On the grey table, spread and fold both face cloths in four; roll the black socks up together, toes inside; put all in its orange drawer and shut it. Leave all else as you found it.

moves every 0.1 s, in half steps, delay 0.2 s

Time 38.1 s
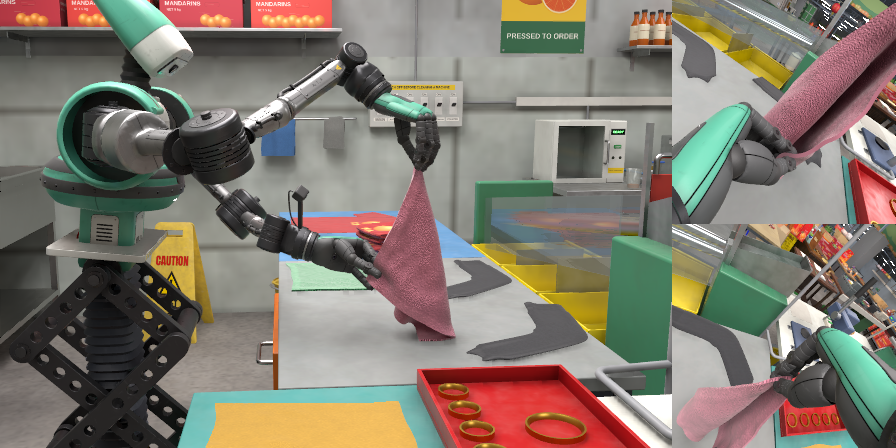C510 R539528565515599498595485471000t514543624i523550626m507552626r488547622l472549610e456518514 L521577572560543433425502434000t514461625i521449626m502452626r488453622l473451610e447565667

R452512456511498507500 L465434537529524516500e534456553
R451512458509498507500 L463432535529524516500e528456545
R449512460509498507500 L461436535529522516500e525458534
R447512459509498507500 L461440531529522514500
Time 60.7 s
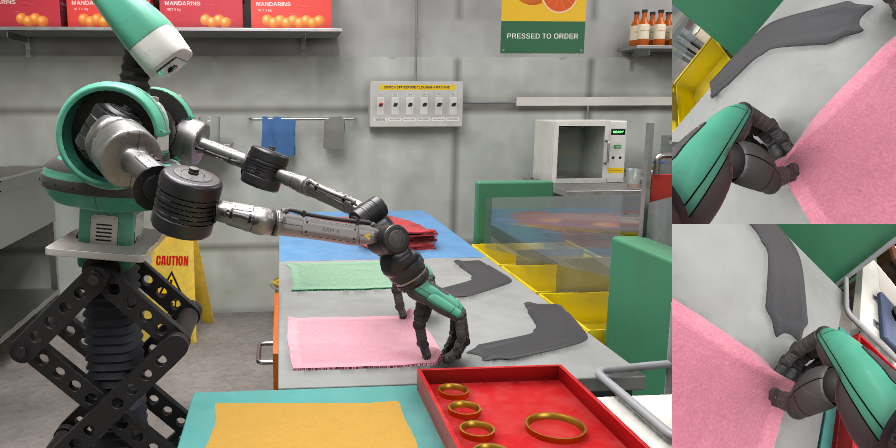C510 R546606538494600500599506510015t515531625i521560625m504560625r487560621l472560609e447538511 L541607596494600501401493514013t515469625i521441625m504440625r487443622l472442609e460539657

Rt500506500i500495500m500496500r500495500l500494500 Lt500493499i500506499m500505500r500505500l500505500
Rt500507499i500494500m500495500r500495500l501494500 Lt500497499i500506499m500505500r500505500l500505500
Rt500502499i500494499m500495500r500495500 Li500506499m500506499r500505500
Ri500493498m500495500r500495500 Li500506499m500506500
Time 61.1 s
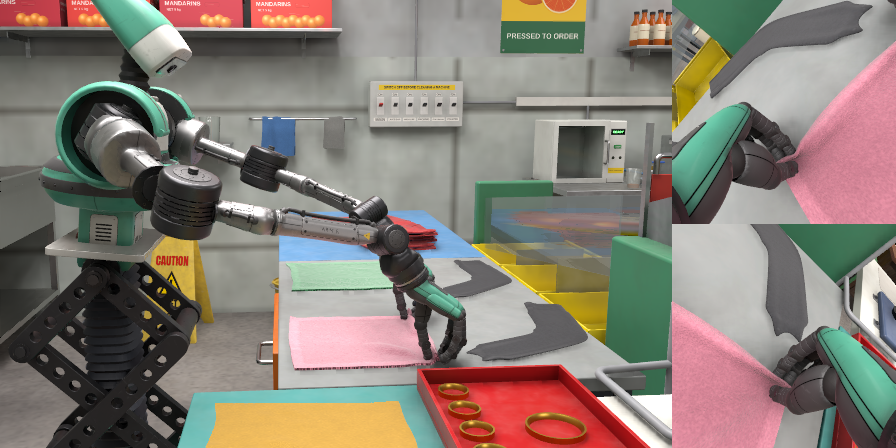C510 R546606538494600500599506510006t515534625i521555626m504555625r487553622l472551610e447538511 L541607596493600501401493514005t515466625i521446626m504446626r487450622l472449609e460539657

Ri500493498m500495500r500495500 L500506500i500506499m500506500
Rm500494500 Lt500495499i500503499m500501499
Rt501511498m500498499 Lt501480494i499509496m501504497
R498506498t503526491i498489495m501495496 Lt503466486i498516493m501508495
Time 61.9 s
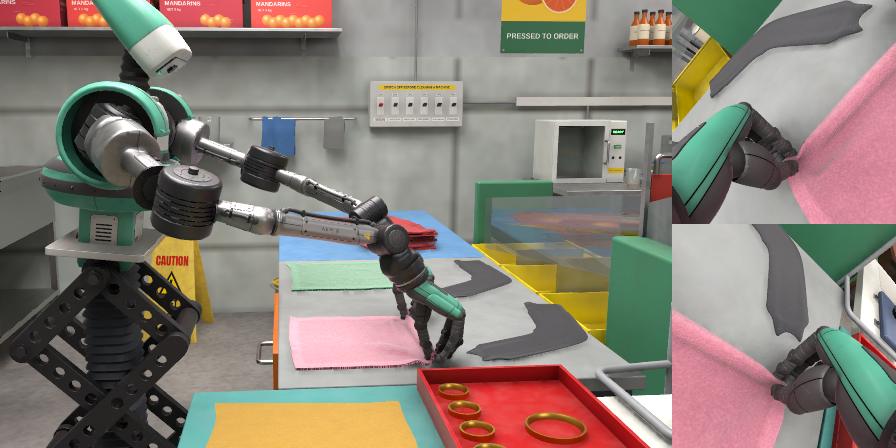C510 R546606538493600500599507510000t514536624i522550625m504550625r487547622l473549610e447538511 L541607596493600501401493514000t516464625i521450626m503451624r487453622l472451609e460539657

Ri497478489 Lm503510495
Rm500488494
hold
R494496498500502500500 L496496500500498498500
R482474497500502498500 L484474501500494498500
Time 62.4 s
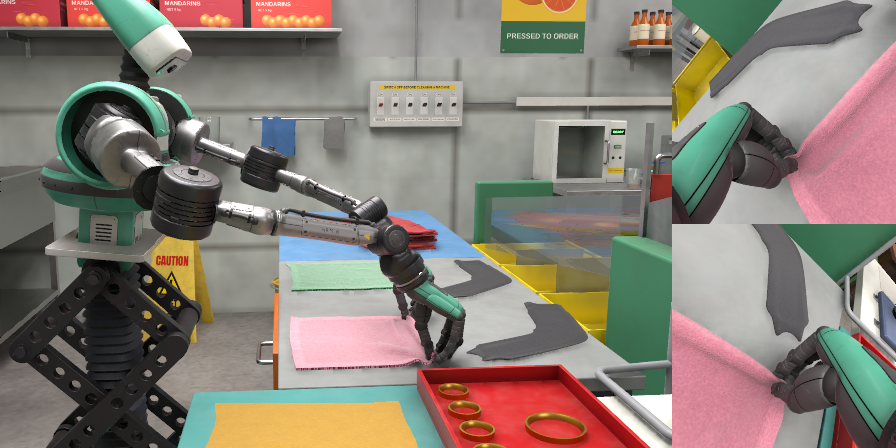C510 R546606538494600500599506510000t515537624i522550626m506550626r487547622l473549610e447538511 L541607596493600501401493514000t516463625i521448626m502452625r487453622l472451609e460539657

R470448496500502496500 L472446500500490496500
R458422495500500494500 L460418499500488494500
R446414494501500492500 L444412497501488492500
R434420493501500490500 L434418497501486490500e510472547
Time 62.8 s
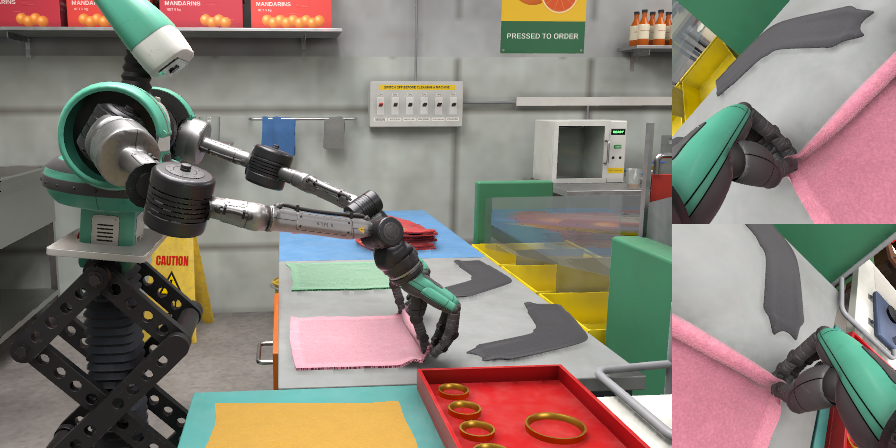C510 R542600538495600500600505509000t515537624i522550626m506550626r487547622l473549610e441534504 L537600596496600501400496509000t516463625i521448626m502452625r487453622l472451609e463537666

R423440490501502486500 L422438496499486486500e509478539
R409462488504502480500 L408462492501486482500e503490530
R399488488504500478500 L398488492502486478500e499506516
R395508489502500476500 L394508493502486476500e496516502
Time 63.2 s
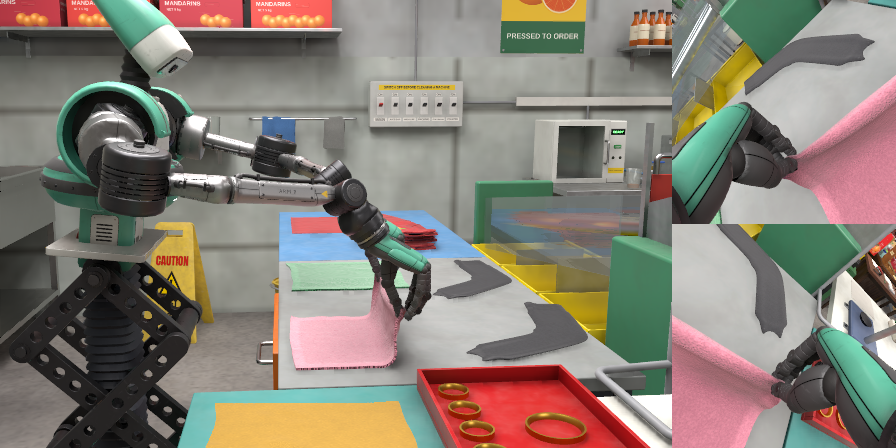C510 R528585536505600500600495508000t515537624i522550626m506551626r487547622l473549610e423523495 L523585595505600500400505499000t516463625i521448626m502451625r487453622l472451609e464533675

R403532490502500480500 L402532494502488480500i497524488e493526491
R416556493503498484500 L418558493501494486500e489536485
R434568495503498490500 L434572495501498490500e487538485
R448566496503500492500 L448570496503500492500
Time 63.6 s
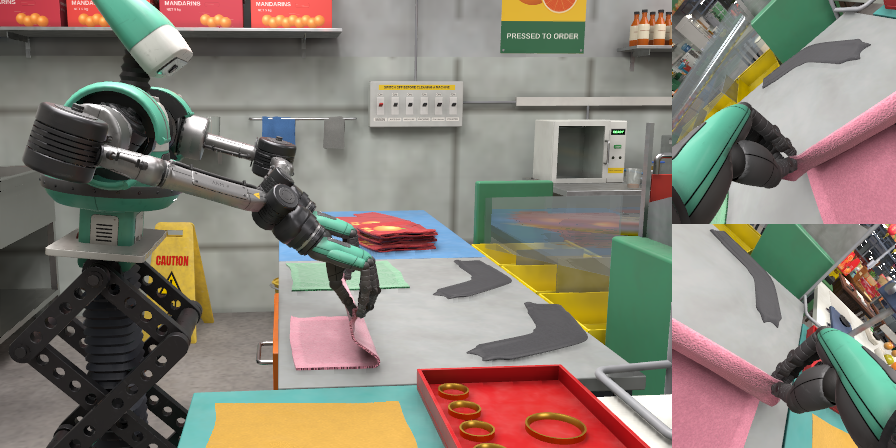C510 R508588534521598501597479508000t515538624i522551626m506551626r487547622l473549610e406512491 L503588593521598502403521490000t516462625i522448626m502451625r487453622l472451609e463538674

R460554497500500494500 L462556497502500494500
R468538497500500496500 L472540498500500496500
R480524498500500496500 L482526500
R492510499500500498500
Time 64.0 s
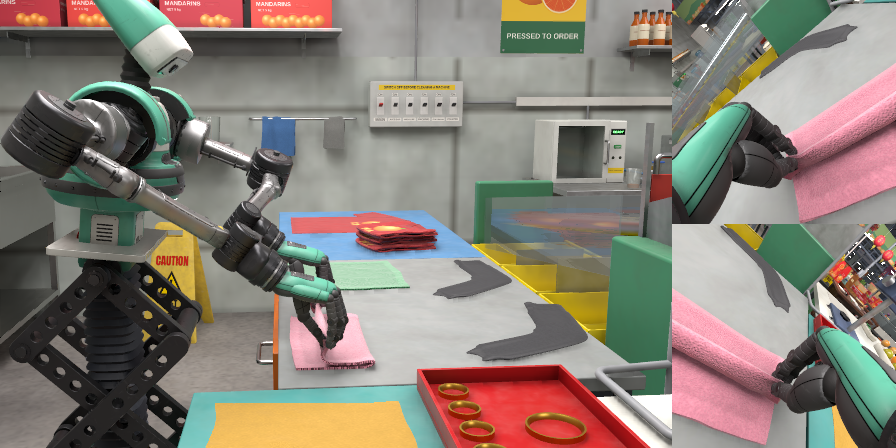C510 R499599534526597502596474508000t515538624i522551626m506551626r487547622l473549610e404512491 L494600592526596503404527490000t516462625i522448626m502451625r487453622l472451609e461543672

L498502500
hold
L500500500
Rt504534483i498481491m499491494r500503500l499502500 Lt503466482i497521490m503507495r500497500l499498501
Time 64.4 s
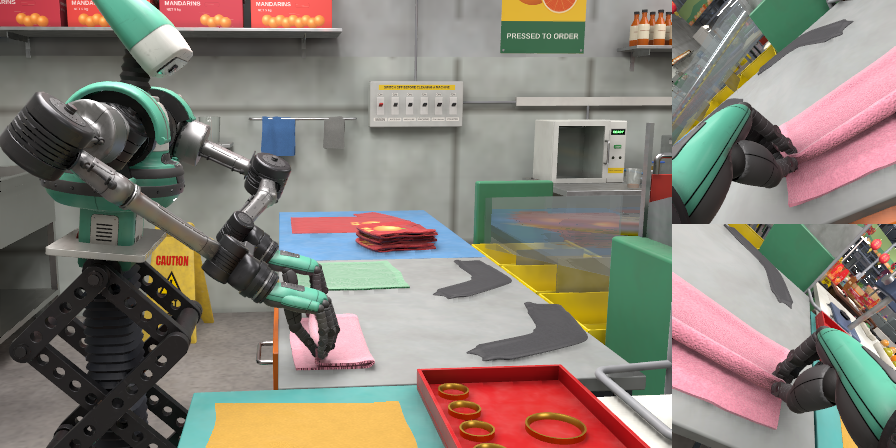C510 R496603534527596502596473508000t515538624i522551626m506551626r487547622l473549610e404512491 L491604592527596503404527490000t516462625i522448626m502451625r487453622l472451609e460545671

R498500498t502515493i499498497m498504498r500508500l496512501 Lt501486493i498503498m502496499r500492500l498491501
R498498498500500502500t500491500i500515501m499515500r499525502l498520501 L498498500t499510500i499485500m500480502r498474502l499480501
R496498498t501481500i500517499m500518500r499525500l500524500 L496498500t499520500i500479499m500477500r499476500l500477500
R494496500500500502500t501477501i500522499m500516500r500518500l502516499 L494498500500500502500t498522501i500479499m501479500r501483500l501484499
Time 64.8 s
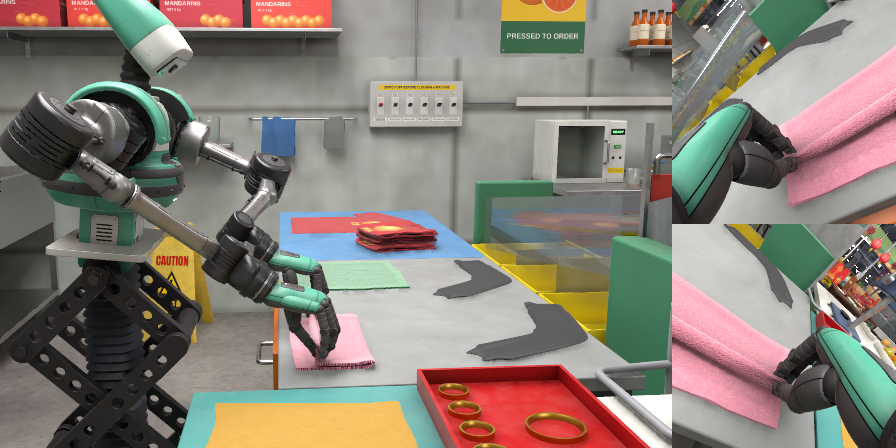C510 R496603533527596502596473508000t514539624i521554626m504554625r487552621l471555610e404512491 L491604592527596503404527490000t516462624i521446626m504448625r487448622l471446610e460545671

R492496501500500504500t500485501i500514499m500512500r501508499 L490496499500500504500t499514500i500487499m501489499r502493499l501492499
R486494501500500506500t500495500i500507500l501504499 L484494499500500506500t500504500i500496500m500497500l501495499
R476492500499500510500t500501500i500500501m500503500 L478490498499500510500i500501500
R478478496499500516500i500499500 L478478498499500516500t500499500m500501500
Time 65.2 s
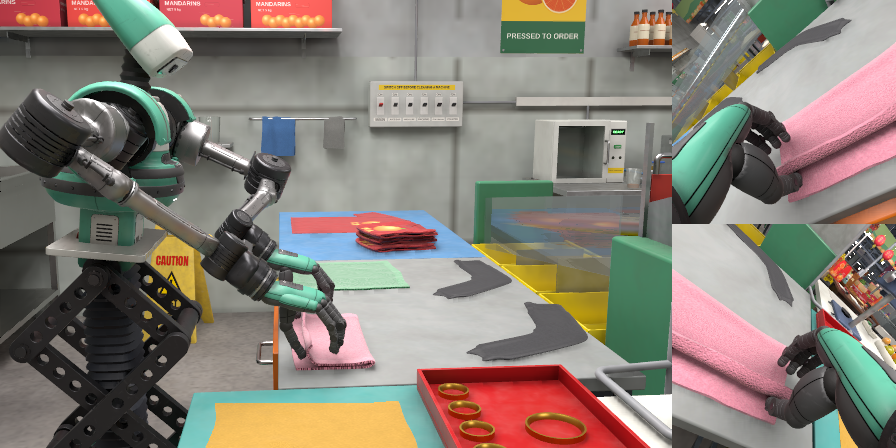C510 R494602533524597502597476508042t515517624i521576625m504574625r487575622l472575610e403511491 L489603592525597502404525490042t515482624i521424625m504425625r488426622l472425609e460546671

R488458497498500524500i500499500 L488458501498500522500e509480511
R509442515498500528500 L509442517498500528500
R530438545498498528500 L531436543498500528500
R540452576498496524500 L542448570498500522500
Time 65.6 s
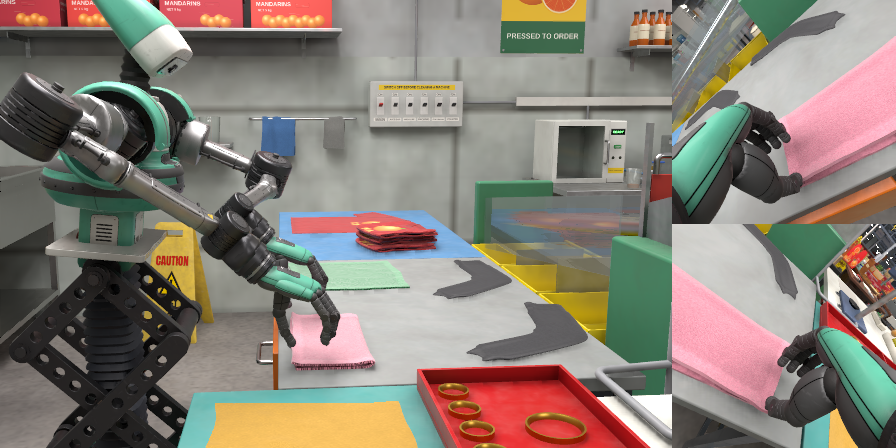C510 R491594533510599500599490508040t515519624i521574625m504574625r487575622l472577609e401505492 L486595592510600501401510490040t515481624i521426625m504426625r488426622l472423609e461542674

R540474596499496514500 L542474592499500512500
R539490606 L540492604e486482599
R539496608500498500500 L537498605e478482598
R539498608500496500500 L537498605e472482594
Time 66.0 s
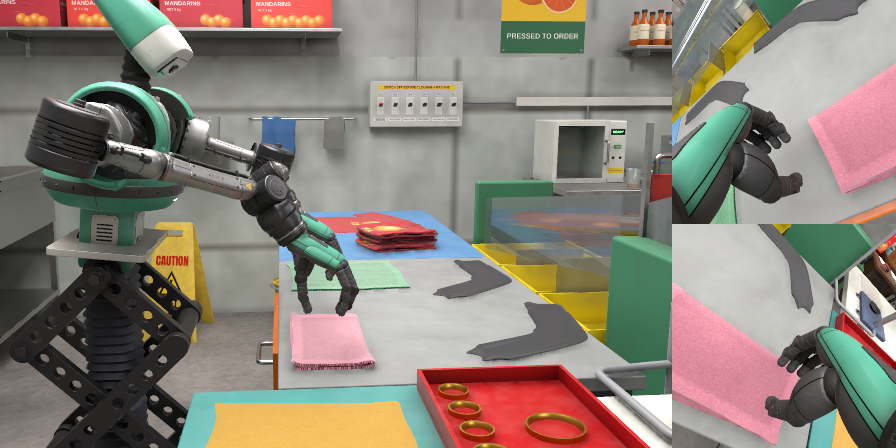C510 R499588551499600500599501510040t515519624i521574625m504574625r487575622l472577609e415518492 L494588610499600500401499490040t515481624i521426625m504426625r488426622l472423609e460538693

R539500608500496500500 L539498606500500502500e464484589
R539500608500496500500 L539498606e461484583
R539498610500496500500 L539498606e455482577
R539500610500496500500 L537500605500500502500e454484570
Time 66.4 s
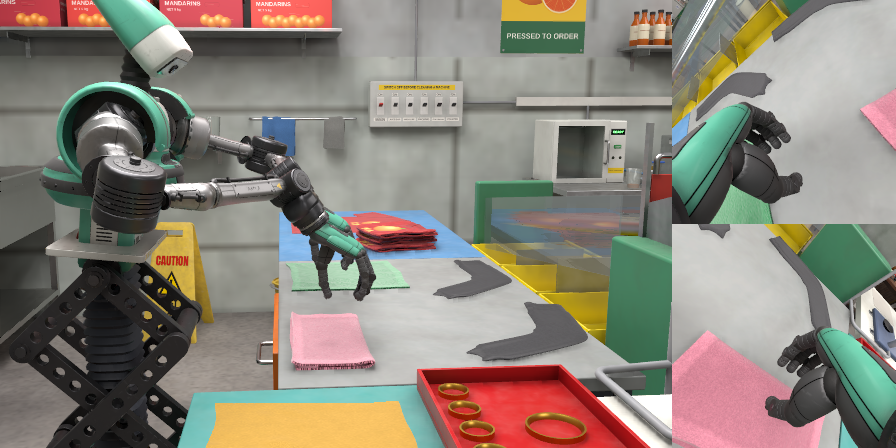C510 R507587571498600500599502513040t515519624i521574625m504574625r487575622l472577609e429533498 L501588629499600500400499490040t515481624i521426625m504426625r488426622l472423609e456536707

R539498608500496500500 L537498605e453482564
R537500607 L537500605e453484556
R539496608500496500500 L539498606500498500500e454482548
R537498607500496500500 L537498605
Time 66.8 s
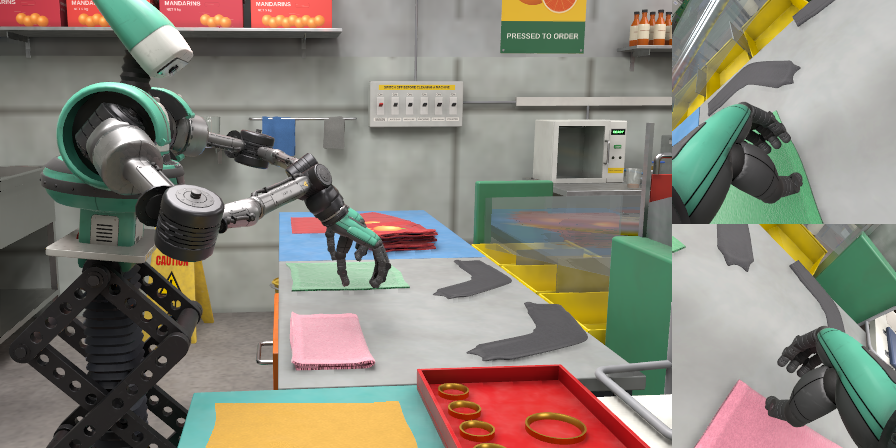C510 R515587593497600499599503515040t515519624i521574625m504574625r487575622l472577609e446546514 L509588652498600500400498490040t515481624i521426625m504426625r488426622l472423609e446532723

R537500605500496500500 L537498605500500502500
R537500605500496500500 L537498605
R539498606500496500500 L539498606
R539498606 L539498606500498500500
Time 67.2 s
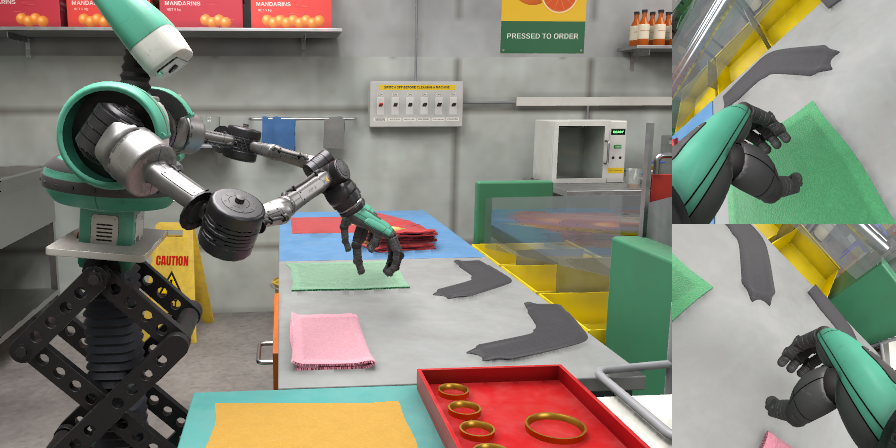C510 R523587616496600499598504518040t515519624i521574625m504574625r487575622l472577609e459551535 L517588674497600500401497490040t515481624i521426625m504426625r488426622l472423609e436529732

R539498606500496498500 L538498603
R537498605e525470604 L538498603e487488511
R539498606502496500500e519462608 L537498605500500502500e493488507
R538498598502496500500e507462609 L536496597e498492502
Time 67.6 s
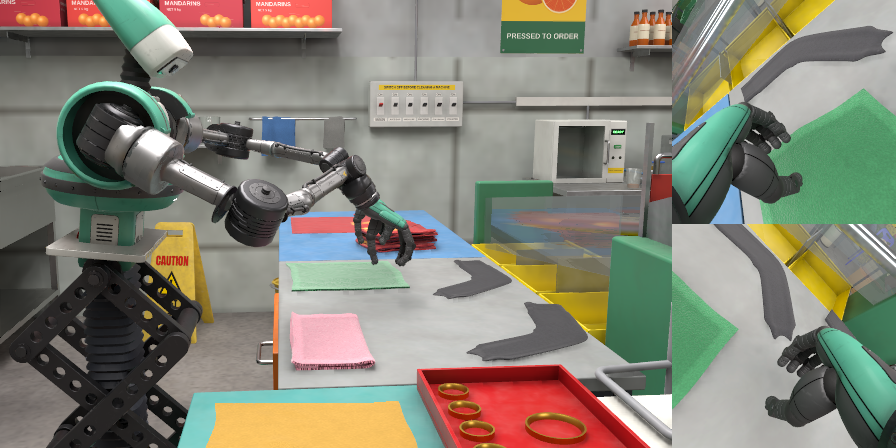C510 R531587638495600498598505521040t515519624i521574625m504574625r487575622l472577609e467549558 L525587696496600499401496489040t515481624i521426625m504426625r488426622l472423609e430527737

R533500587e500456600 L531498585
R526498568e497452582 L524498568
R520498548502498498500e497460564 L518500550
R514498527e497472538 L512498529
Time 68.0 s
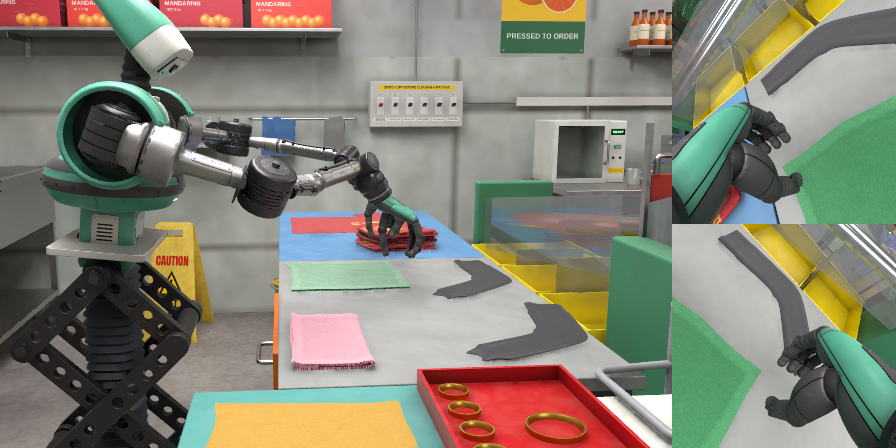C510 R539587660494600498597506523040t515519624i521574625m504574625r488575622l472577609e469538585 L533587718495600499401495489040t515481624i521426625m504426625r488426622l472423609e430526737

R507498511 L505498512
hold
hold
hold
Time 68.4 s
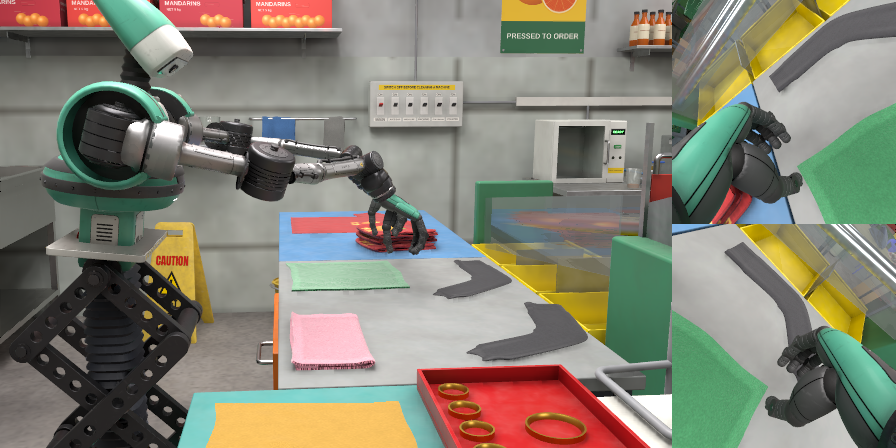C510 R541587664494600499597506524040t515519624i521574625m504574625r487575622l472577609e468534590 L534587722495600499401495489040t515481624i521426625m504426625r488426622l472423609e430526737

hold
R500516500 L500514500
R498542500 L498542500500498502500
R496566502498500502500 L498570500
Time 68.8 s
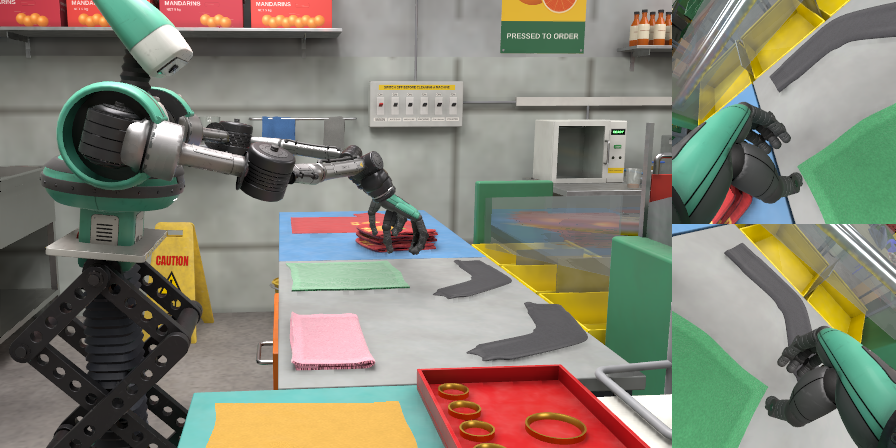C510 R541587664495600499597505524040t515519624i521574625m504574625r487575622l472577609e468534590 L534587722495600499401495489040t515481624i521426625m504426625r488426622l472423609e430526737

R496576504 L498582500500498502500
R496570504 L498574500
R496552502500498500500 L496554500
R498528500 L498532500502500500500
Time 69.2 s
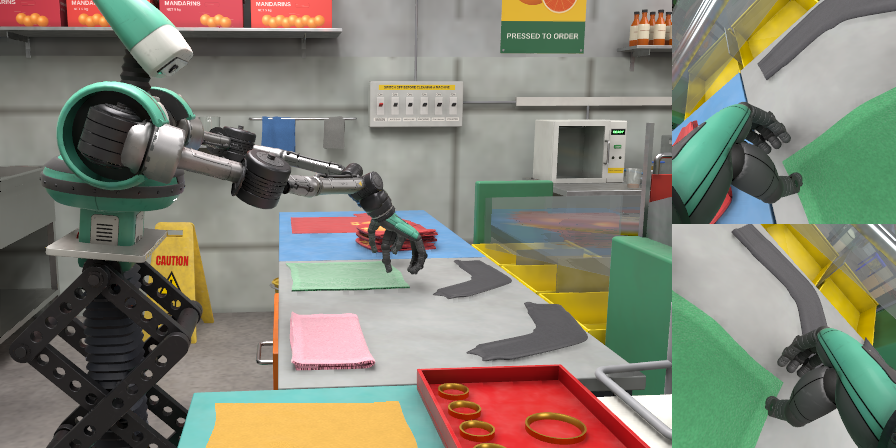C510 R540603664493600498597507523040t515519624i521574625m504574625r487575622l472577609e464539595 L534603722493600499401493488040t515481624i521426625m504426625r488426622l472423609e432531734

R498514500500500500500 L498514500
L498508500
R500502500
hold
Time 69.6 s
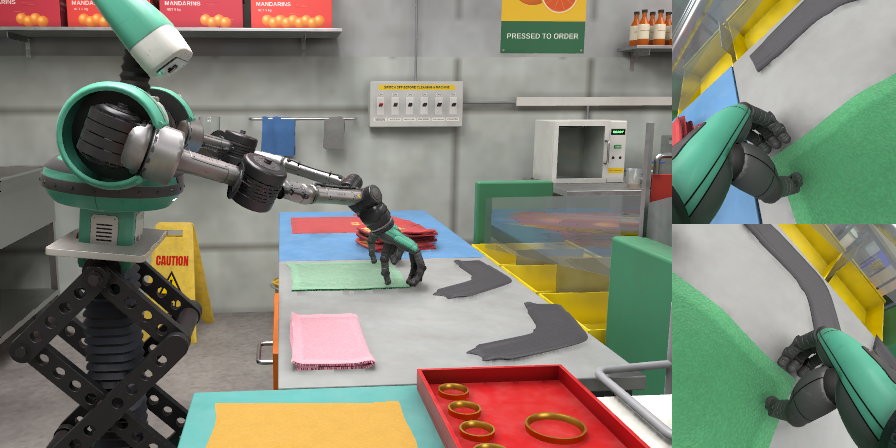C510 R540607664494600498597507524040t515519624i521575625m504574625r487575622l472577609e463540597 L534607722494600500401494488040t515481624i521426625m504426625r488426622l472423609e433533734

Li500498500
hold
Li500498501
R500504500 L498506500
hold
L498506502t500499500
Li501497501
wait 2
Rt500505500i500496500m500495500r500494500l500495500 L500506500t500495500i500505500m500505500r500506499l500506500
Li500506500
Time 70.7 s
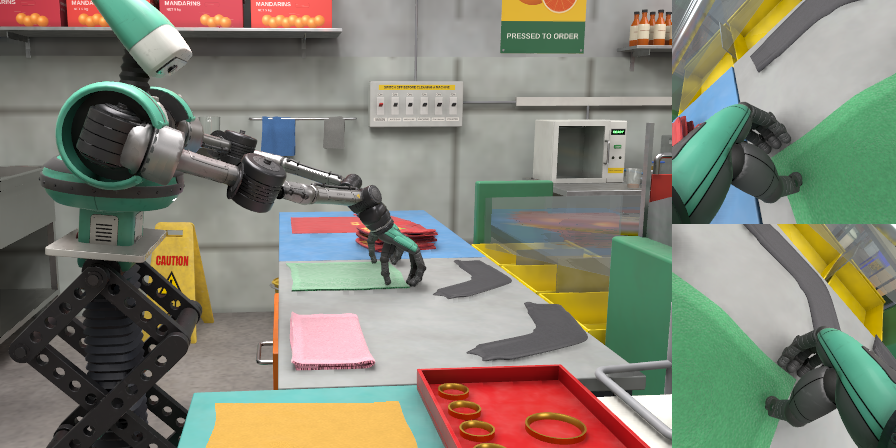C510 R540607664494600498597506524040t515519624i521574625m504574625r487575622l472577609e463541597 L534607722494600500401494488039t515480624i521426626m504426625r488426622l472423609e433533734

R500506500m500495500r500494500l500495500 Li500507499r500506500l500506500
Rt500504500i500495500m500495500r500494500l500495500 Lt500496500i500507499m500505500r500505500l500505500
Rt500504500m500495500r500494500l500495500 Lt500496500i500506500r500504500l500505500
Ri500495500m500495500r500494500l500495500 Lt500496500m500505500r500505500l500505500
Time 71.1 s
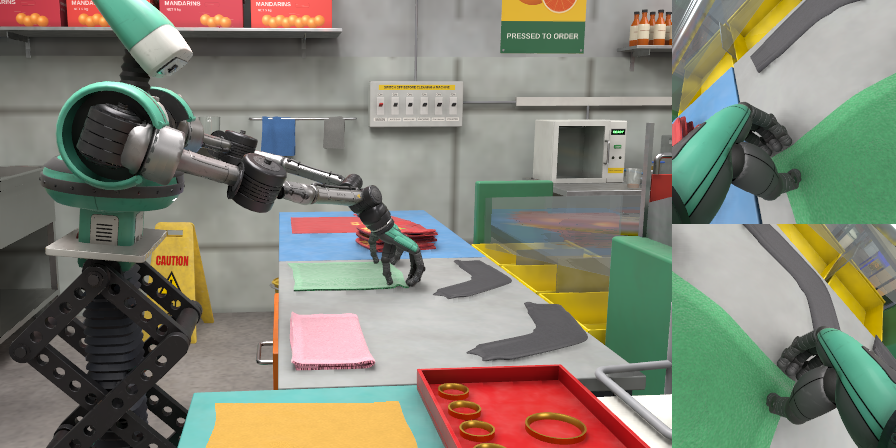C510 R540607664494600498597506524031t515524624i521572625m504569625r488568622l472571609e463540597 L534607722494600500401494488029t515476624i521432625m504431625r488432622l472430609e433533733

Rt500504500i500495500m500495500r500494500l500495500 L498506500500500502500t500496500i500504500m500505500r500505500l500505500
Rt500505500i500495500m500495500r500494500l500495500 Lt500495500i500506500m500505500r500505500l500505500
Ri500495500m500495500r500494500l501495500 Lt500495500i500506500m500505500r500505500l500505500
Rt500505500i500495500m500495500r500494500l501495500 L498508502t500495500i500506500m500505500r500505500l500505500
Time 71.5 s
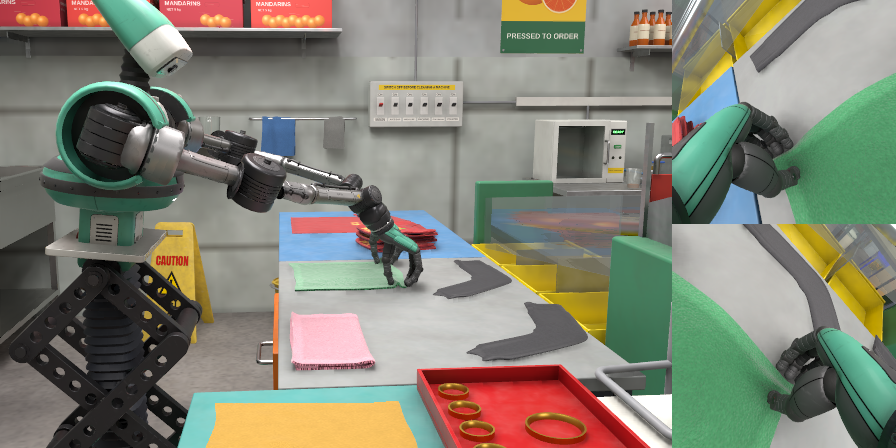C510 R540607664494600498597506524023t515527625i521567625m504563625r487561622l472566609e463540597 L534607722494600500401494488021t515473624i521436626m504437625r488438622l472435609e433533733

R500508500t500505500i500495500m500495500r500494500l500495500 Lt500495500i500507500m500505500r500505500l500505500
Rt500505500i500495500m500495500r500494499l500495500 Lt500494500i500507500m500505500r500505500l501505500
R500506500t500506500i500495500m500494500r500494499l500495500 Lt500494500i500507500m500505500r500505500l501505500
R500506498t500507500i500494500m500494500r500494500l500495500 Lt500493500i500508499m500505500r500505500l500505500
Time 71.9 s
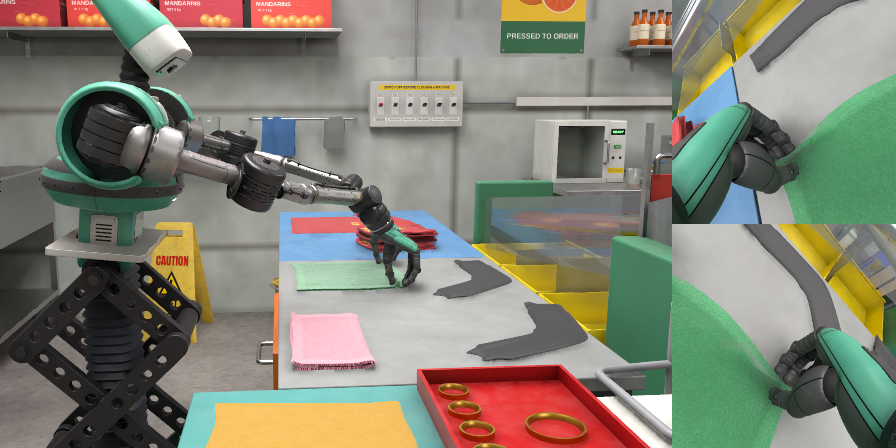C510 R540607664494600498597506524014t515531625i521562626m504558626r487554622l472559609e463540597 L534607722494600500401494488010t515468625i521443626m504443625r488444622l472442609e433533733

Rt500508499i500494500m500493499l500495500 Lt500492499i500508498m500505500r500505500l500505500
Rt500503499i500494500m500492499l500495500 Lt500497499m500506500r500505500l500505500
Ri500493499m500492498l500495500 Li499504499m500506500r500504500l500504500
Ri500492499m500497498 Lt501486496i498507497m500503498
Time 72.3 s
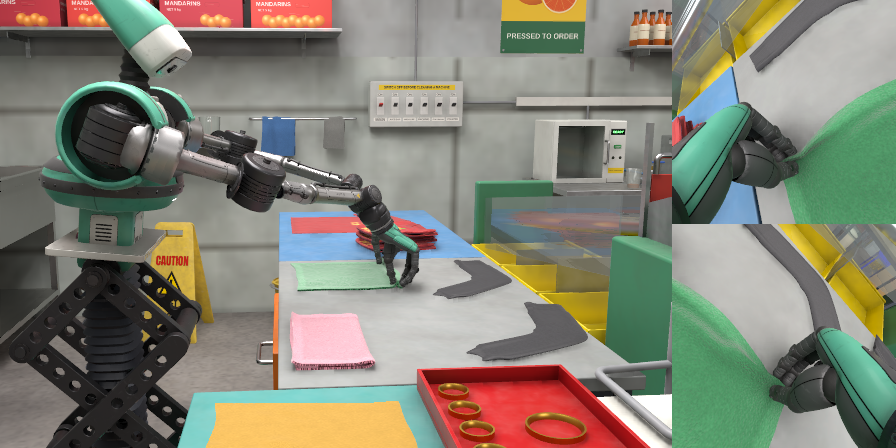C510 R540607664494600498597507524006t516534626i521556626m504553627r487547622l472552609e463540597 L534607722493600500401493488004t515467626i522448626m504447626r488451622l472449609e433533733

R500508500i500492498 Lt503470489i498514494m501505495
Rt499506499i500496499m501497499 Lt505458480i497521490m501508493
Rt500520494i499491496m501492497 L498508502t506455477i497522489m501511494
Rt502533486i498484493m501488495
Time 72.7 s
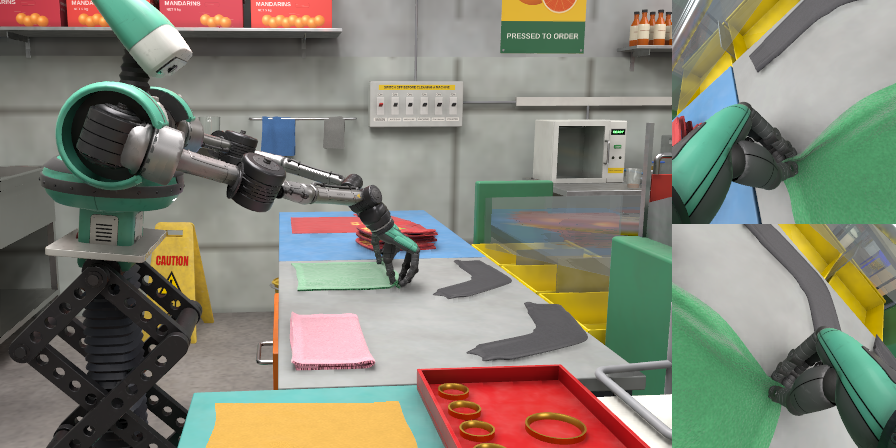C510 R540607664494600498597507524004t516533625i521552626m504551626r487547622l472549609e463540597 L534607722493600500401493488001t515466625i522450625m504449625r488453622l472451609e433533733

Rt504542478i498479489m501486492
R502506498
Lt506458477i496525488m501512494
Ri497478489
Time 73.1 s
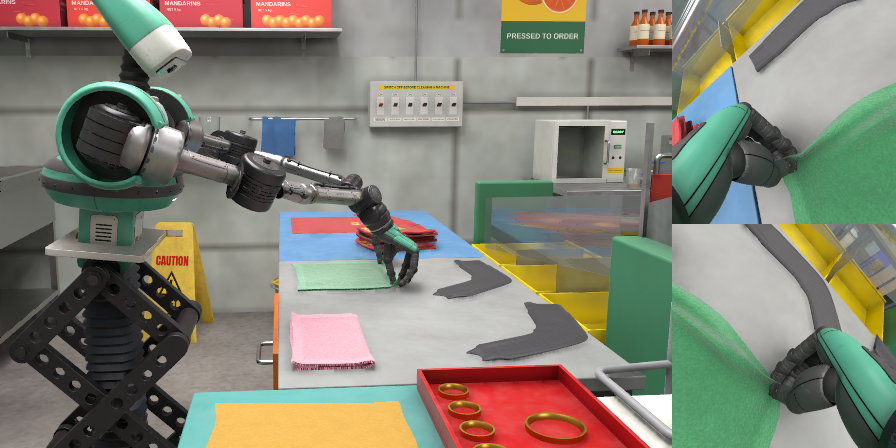C510 R540607664494600498597507524000t517535625i522551626m504549626r487547622l472549609e463540597 L534607722493600500401493488000t515463625i522448626m504449625r488453622l472451609e433533733

hold
Rm501486493 Lt506457477i496525487
hold
R498500500t503540479 L494502501
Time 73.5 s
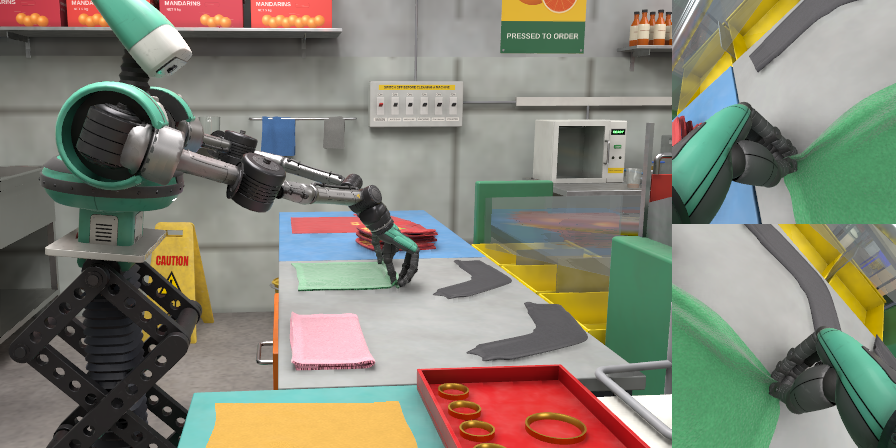C510 R540607664494600498597507524000t517536625i522552626m504549626r487547622l472549609e463540597 L534607722494600500401494488000t515463625i522449626m501450625r488453622l472451609e433533733

R488478497500502498500i497477489e521498460 L484482501500500498500
R474452496500504496500e536486433 L472454502500500496500
R461428491500506494500e538474425 L458424499500500494500
R447416490503508492500t504541478e530472430 L446412498500500494500
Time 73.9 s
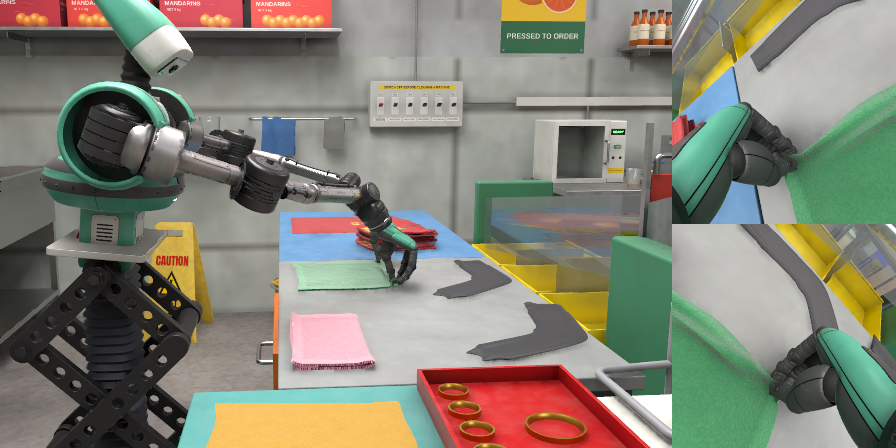C510 R537602664495600499597505523000t517536625i521552626m503548626r487547622l472549609e467540590 L531603722495600500401495488000t515462625i522447626m501450625r488453622l472451609e429531737

R435418489503508490500e523476438 L432416496501500492500
R423432488501508488500 L422430496501500488500
R409458486501508484500e506510452 L406456492501500482500
R401478486502508478500 L398480492502500478500
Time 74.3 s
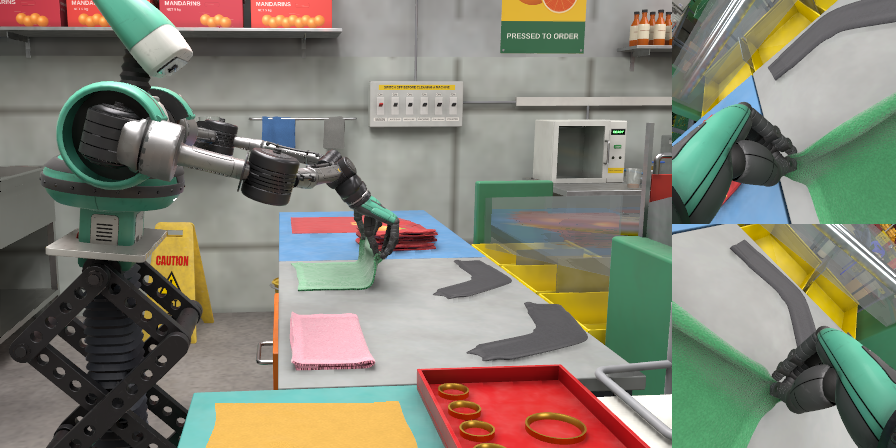C510 R524587662502600501598497518000t516536625i521552626m503548626r487547622l472549609e472535576 L518586720502600501401502488000t515462625i522447626m501450625r488453622l472451609e414524744

R395500485504508476500 L392504491502500478500
R399522488504508478500i498476488 L397524489502500480500
R411548489501504484500e488532495 L409550488499500484500
R427566490501502488500e488534501 L425568490499500488500
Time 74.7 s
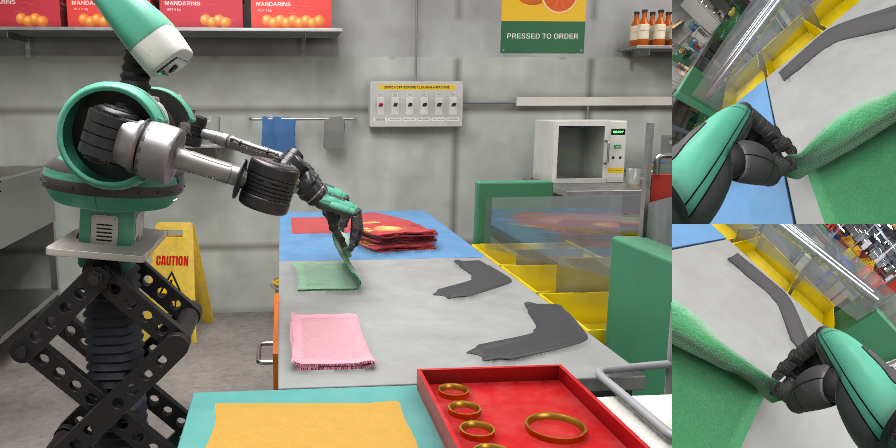C510 R504586660519598503597481512000t516537625i521553626m503548626r487547622l472549609e471541570 L498586719518598503402518488000t515462625i522447626m501450625r488453622l472451609e391517748

R442568493501500492500e486534503 L442570493501500492500
R454560496500500494500e486532505 L456560494500500494500
R468544495500500496500 L466544495500502494500
R476532496500500496500 L476530496
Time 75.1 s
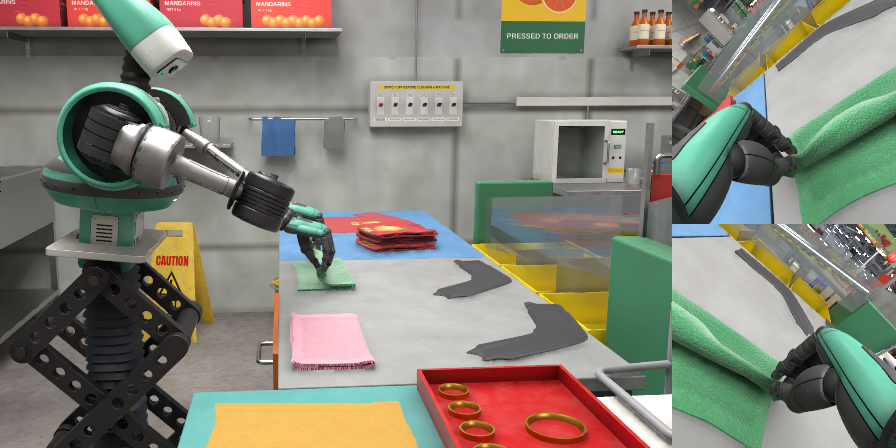C510 R492598658525597503596475511000t517537625i522553626m503548626r487547622l472549609e469546570 L486598717525597503404525488000t515461625i522447626m501450625r488453622l472451609e385516748

R488516499 L488514499500500498500
hold
hold
hold
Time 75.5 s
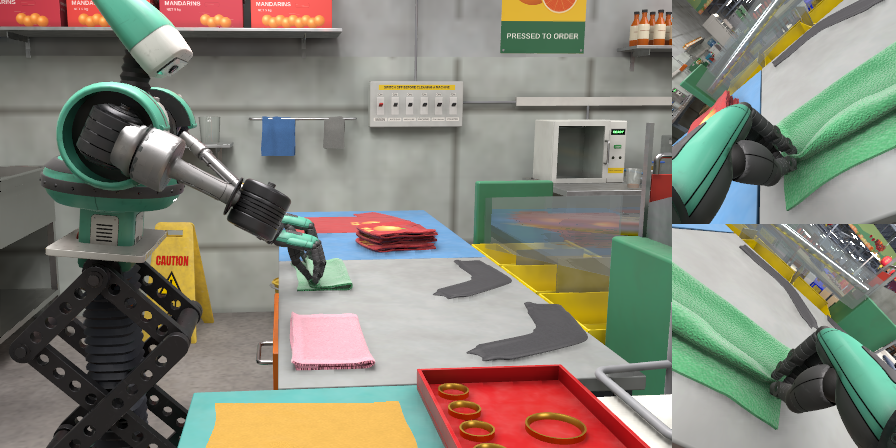C510 R488603658528596503595472511000t517537625i522553626m503548626r487547622l472549609e467550571 L482603716527596503404527489000t515461625i522447626m501450625r488453622l472451609e384516747

Rt503536482i497479490m502490493r500502500l500502500 L500500500t505462480i496524489m503509495r500498500l500498500
R498498498500500502500t500516493i499495497m501505498r500508500l498510502 L498500500t502483492i499505497m502497498r500492500l498490502
Rt498489500i499516500m500520500r499525501l498522501 L496500500500500502500t500512500i499484501m502480501r498473502l498478502
R496498500500500502500t498479500i499521500m500526500r500526500l501528500 L496498500t499522499i499476499m500474501r499473501l501472500
R492496499500500504500t498474500i499521499m501522499 L494496500500500504500t499526500i498476498m502477500r501482500l502479498
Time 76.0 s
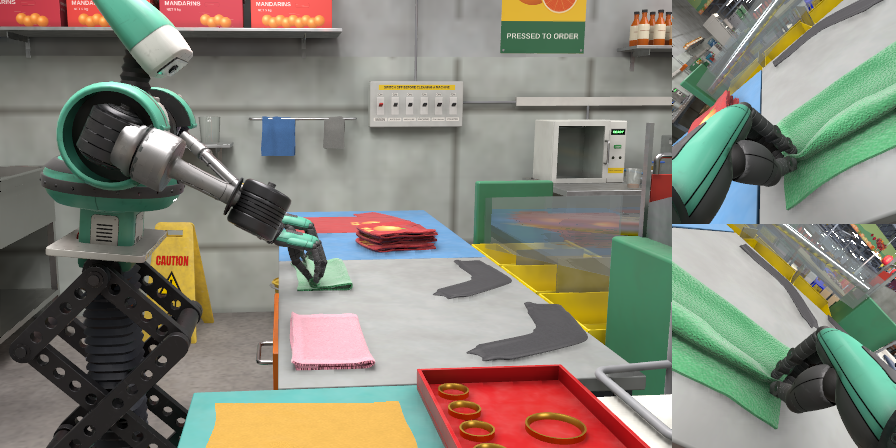C510 R488603658527596503596473511002t517538623i522556626m503555626r487556622l470559611e467550570 L481603716527596503404527489003t516462624i522444627m503443625r487444622l470441611e384516747

R488494499500500506500t499484500i500515499m501514499r501510499 L490494499500500506500t500517500i499486498m501488499r501491498
R482492499497500508500t500495500i500506499m501505499r500505499l501504499 L480492496499500508500t500506500i500495499m501497499r501495499l501496499
R476488498497500512500m500502500 L476486496499500512500
R482470499498500520500r500502500 L484468499499500518500t500499500i500501500
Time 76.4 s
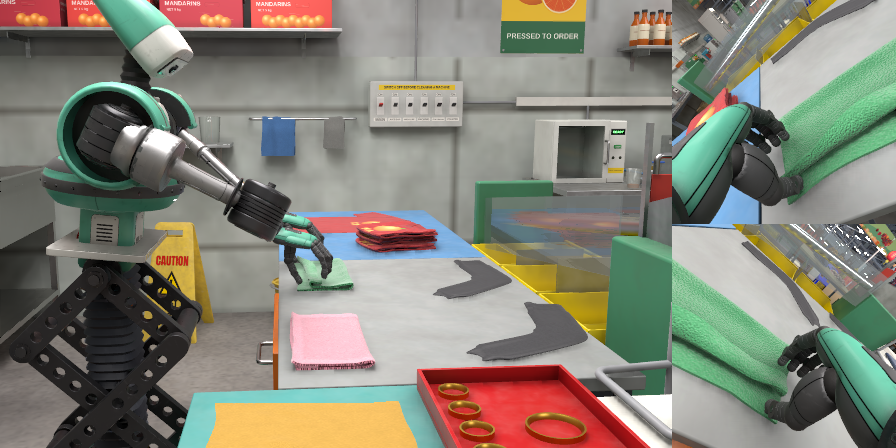C510 R486602658524597503596476511047t515515624i521577625m504577625r488576622l473579610e467550570 L480603716524597503404524488049t515485624i521422625m504421625r487424622l472421609e383515747

R494452496498498526500e511478489 L496450498498502526500
R512440479494488530500 L514440481499512530500
R525442460492476527500 L525442460500526528500
R525460438494458520500 L527462438500546518500
